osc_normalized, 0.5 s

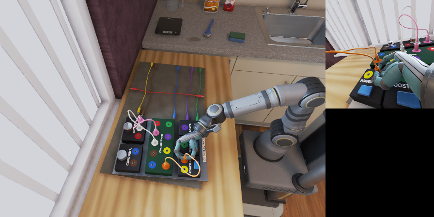R 493 221 952, 1 88 -47, 100 0 2, 0, tips 17 28 90, 18 46 92, 6 31 84. Base. Camera 526 507 1623, 9 -61 -79, -99 -14 -1

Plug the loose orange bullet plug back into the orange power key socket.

[0.000, 0.000, 0.000, 0.000, 0.000, 0.000, 1.00, 0.000, 0.000, 0.000, 0.000, 0.000, 0.000, 0.000, 0.000, 0.000, 0.000, 0.000, 0.000]
